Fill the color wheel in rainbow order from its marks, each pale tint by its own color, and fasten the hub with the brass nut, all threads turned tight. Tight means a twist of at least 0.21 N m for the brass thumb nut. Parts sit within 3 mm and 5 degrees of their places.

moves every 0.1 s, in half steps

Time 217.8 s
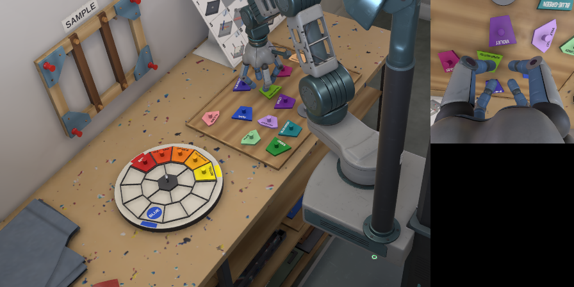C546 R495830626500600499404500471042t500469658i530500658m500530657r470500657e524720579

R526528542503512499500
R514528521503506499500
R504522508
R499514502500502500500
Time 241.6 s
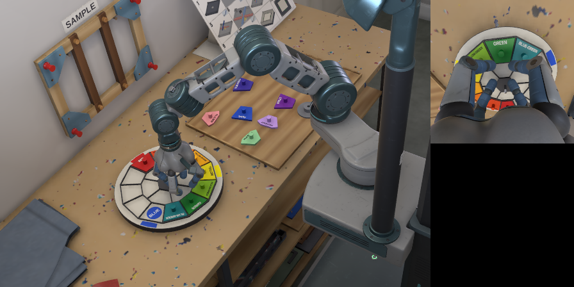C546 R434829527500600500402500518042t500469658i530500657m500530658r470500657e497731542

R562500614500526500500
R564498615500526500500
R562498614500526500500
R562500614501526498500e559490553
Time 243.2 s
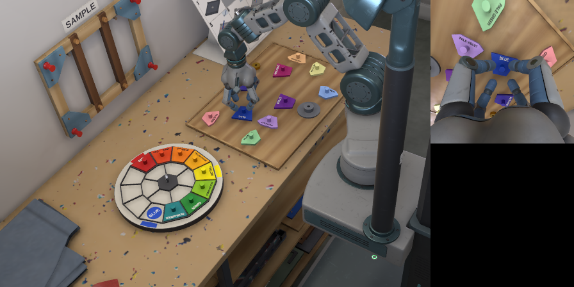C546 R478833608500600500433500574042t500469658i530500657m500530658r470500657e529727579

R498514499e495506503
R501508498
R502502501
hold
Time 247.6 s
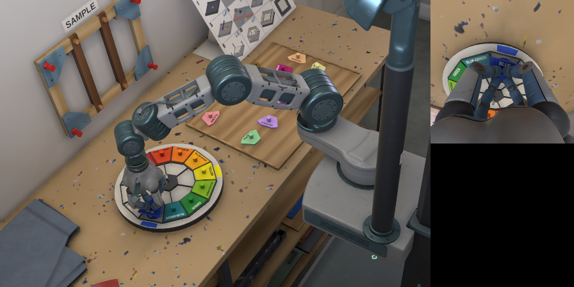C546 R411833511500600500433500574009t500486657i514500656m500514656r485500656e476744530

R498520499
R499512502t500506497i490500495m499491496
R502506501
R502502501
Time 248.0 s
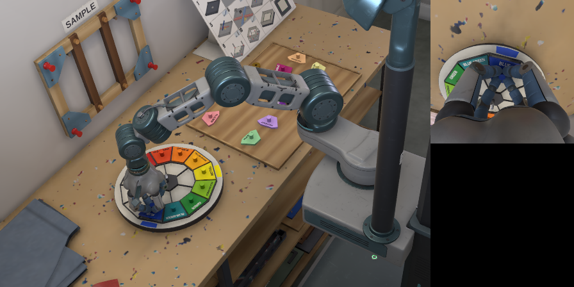C546 R411836511500600500433500574009t500486657i514500656m500514657r485500656e476745530

hold
hold
R500504500500498500500
R500508500500496500500
R500510500
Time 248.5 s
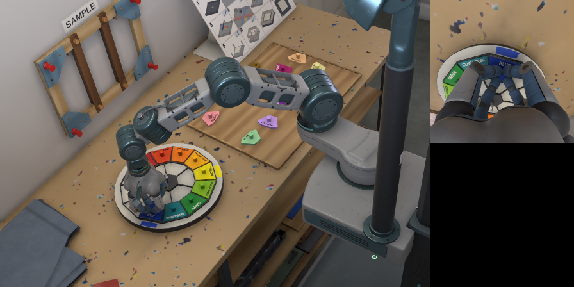C546 R411837511500600500432500573009t500486657i514500656m500514657r485500656e476745530

R500512500
R500512500
R500510500
Rm499491496r510500495
Rm499491496
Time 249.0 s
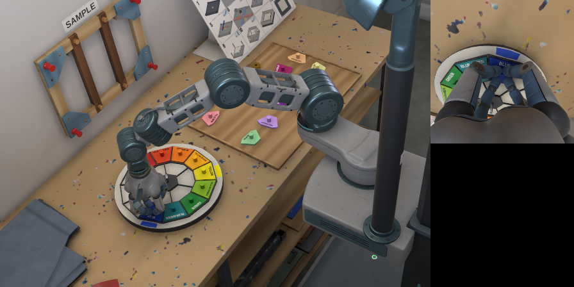C546 R411839511500600500432500573009t500486657i514500656m500514657r485500656e475746529

Ri490500494m499491496
Rm499491496
Rm499491496
Rt500503499i495500498m499496498r505500498
R500502500t500500501i500500501m500501500r500500501
R500496500t500498500i502500500m500502500r498500500
R500488500t500495500i504500500m500504500r496500500
R502474501t500488500i511500500m500511500r489500500
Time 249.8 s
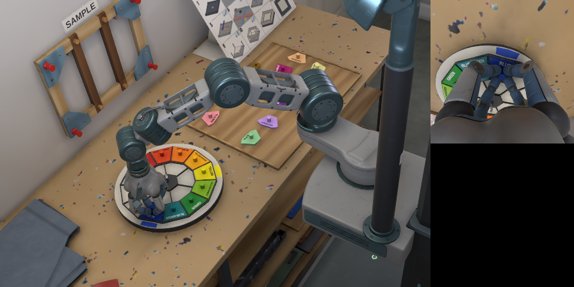C546 R411837511500600500432500573016t500482657i517500656m500517657r482500657e475745529

R501458503t500485500i514500500m500515500r485500500
R505456510500502500500t500489500i511500500m500511500r489500500
R512466523t500495500i506500500
R523480545500508500500i503500501
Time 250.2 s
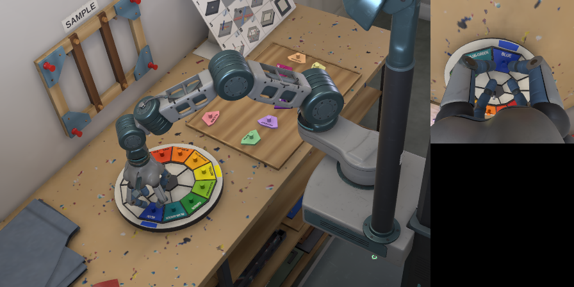C546 R413829515500600500433500574041t500470657i529500657m500530657r470500657e478741531

R535492568500514500500
R548498593500522500500
R557500609501528498500e555474564
R564500620501530498500e556480568
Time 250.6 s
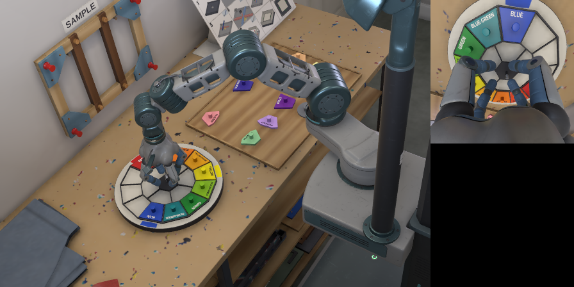C546 R423829535500600500447500585042t500470657i531500657m500530657r470500657e487735542

R565500624500532500500
R565498624500532500500
R565500624500532500500
R563500623501532498500
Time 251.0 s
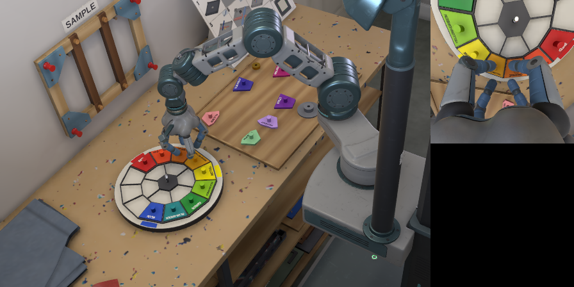C546 R437829561499600500468500595042t500470657i531500657m500530657r470500657e500731556

R565500626501534498500
R565498626500532500500
R565500624500532500500e551500556
R565500624500532500500
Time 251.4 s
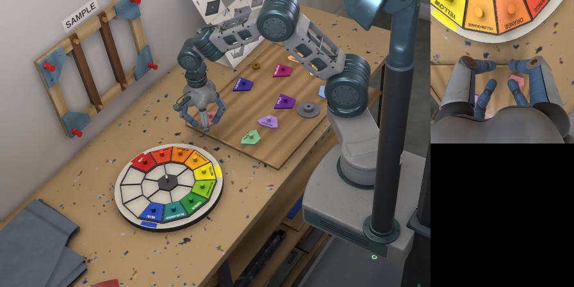C546 R451829588500600500491500600042t500470657i531500657m500530657r470500657e510729568

R565500624501532498500
R563500623501532498500
R563500623500532500500
R565500624500532500500
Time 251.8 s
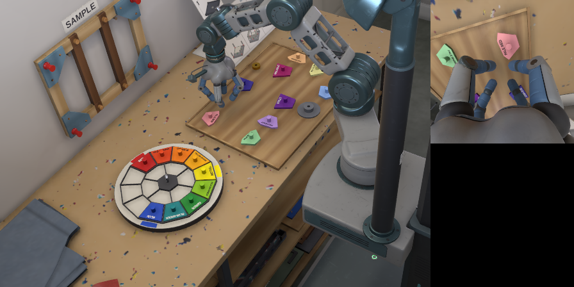C546 R464829614500600500515500599042t500470657i531500657m500530657r470500657e518730580

R564500621500532500500
R558502613502532501500
R552508601502530501500e523524547
R542516579501524498500e514528540
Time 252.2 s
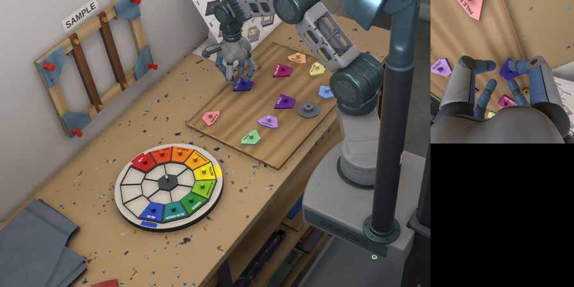C546 R475829635500600500535500594042t500470657i531500657m500530657r470500657e523734591

R528526555501518498500
R515528532502512501500
R506526514
R503518503
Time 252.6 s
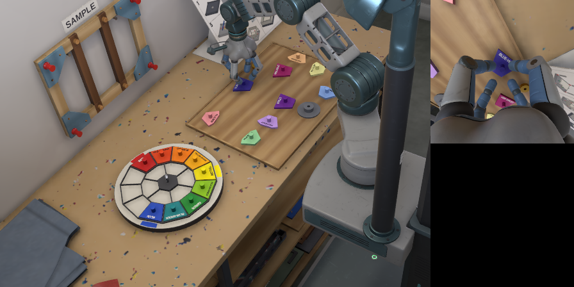C546 R480835643500600500543500590042t500470657i531500657m500530657r470500657e524738596

R500510500
R500504500
hold
hold
hold
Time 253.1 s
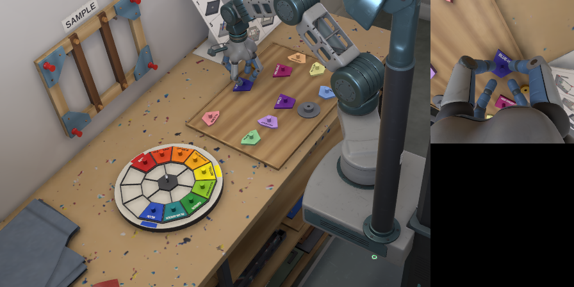C546 R480836643500600500543500590042t500470657i531500657m500530657r470500657e524738596

R498516499t500511500i488500500m500489500r511500500
R496530501
R496530501t500512500i488500500m500489500r511500500
R498516499t500503500i498500499m500497500r503500500
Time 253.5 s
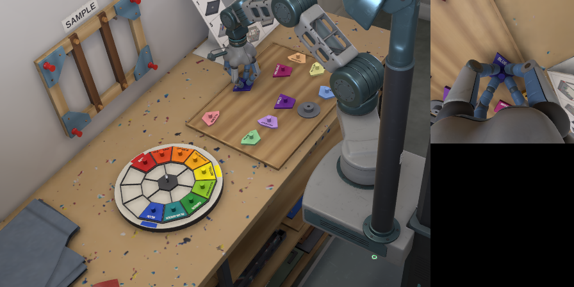C546 R479841643500600500543500590019t500482657i519500658m500519657r480500657e522741597

R501506498t500504498i494500497m500495498r505500498
Rt500504500i495500500m500496500r504500500
Ri497500501
Ri498500501m500498501r503500501
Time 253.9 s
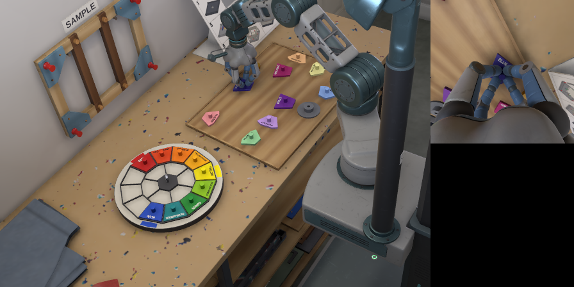C546 R479841643500600500543500590012t500485657i515500657m500516657r484500657e522741597

Rt500500499i499500499m500499499r501500499
Rt500503498i494500497m500494497r505500497
R500494500t500506496i490500494m500490494r510500494
R500484500
R500468500i491500495
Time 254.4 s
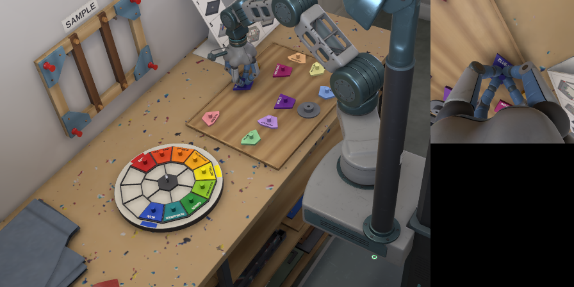C546 R479840643500600500543500590009t500486656i513500656m500514656r485500656e523740597

R499456497
R490448486500498500500
R480450470500496500500
R467462447500490500500
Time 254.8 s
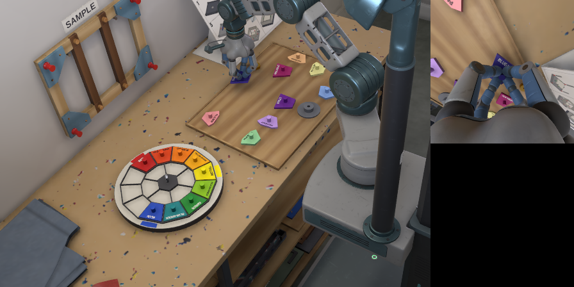C546 R478831641499600500542500591009t500486656i513500656m500514656r485500656e524735593

R454476428499484497500
R441488410499478497500e476488457
R433496396500476500500e475492454
R431500389500474500500
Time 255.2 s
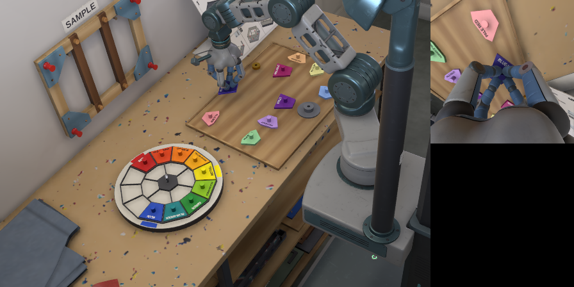C546 R465827622500600500528500596009t500486656i513500656m500514656r485500656e519732584

R427500388500472500500
R427500388498470499500
R429500389498472499500
R429500389499472502500
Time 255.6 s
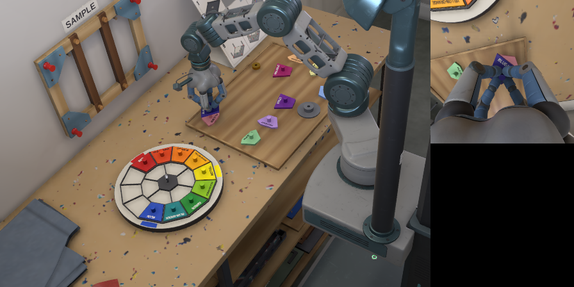C546 R452827601500600500510500599009t500486656i513500656m500514656r485500656e510730574

R429500389499472502500
R429500389500472500500
R428500391500472500500e448520452
R426500390500472500500
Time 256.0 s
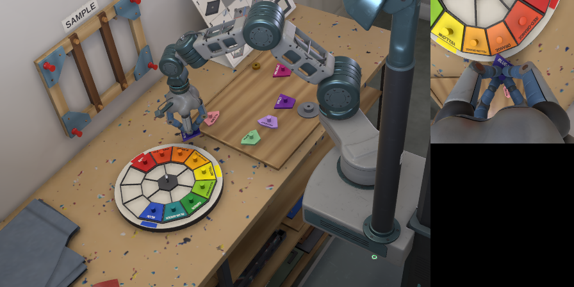C546 R435827575500600500487500599009t500486656i513500656m500514656r485500656e500732563

R429500389498472499500
R429500389499472502500
R429500389499472502500
R428500391499472502500
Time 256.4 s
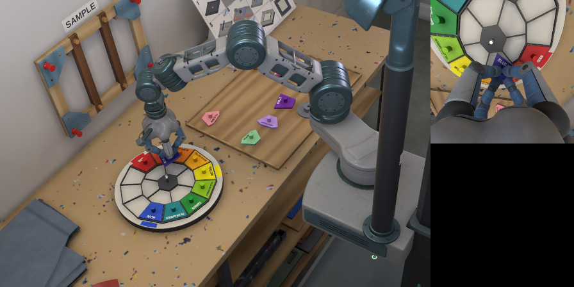C546 R420827551500600500467500594009t500486656i513500656m500514656r485500656e487737551

R428500391500472500500
R431502394500472500500
R437502402499474502500e444540440
R448512420499478502500e453542449
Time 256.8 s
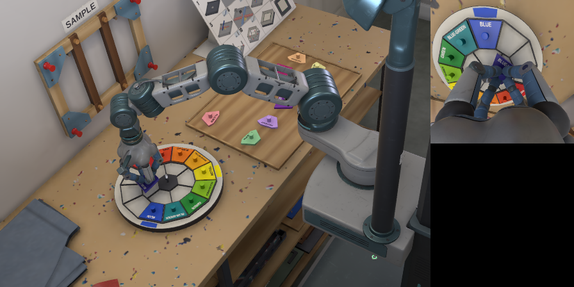C546 R405827529500600500449500586009t500486656i513500656m500514656r485500656e474744538

R461522439499482502500e462540461
R477530461500488500500e475530473
R487530481499492502500
R494526494
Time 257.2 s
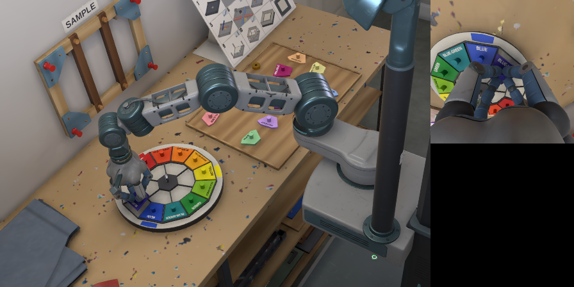C546 R399833519500600500440500580009t500486656i513500656m500514656r485500656e468751531

R498520499
R500512500
R502506501
R502502501
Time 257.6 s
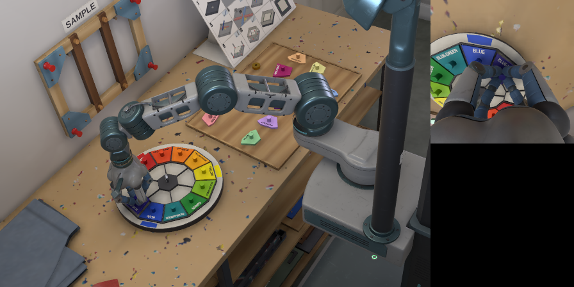C546 R399836519500600500440500580009t500486656i513500656m500514656r485500656e468752531

hold
hold
R500504500500504500500
R500510500500506500500
R500512500
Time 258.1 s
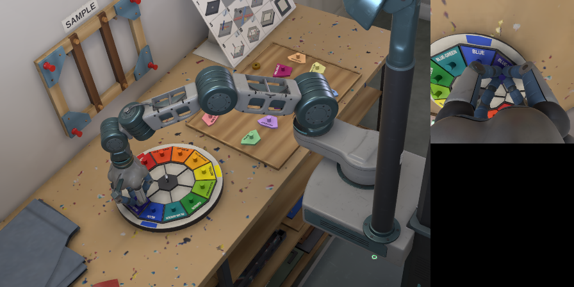C546 R399837519500600500442500581009t500486656i513500656m500514656r485500656e468753531

R500512500500502500500
R500510500
R500510500
hold
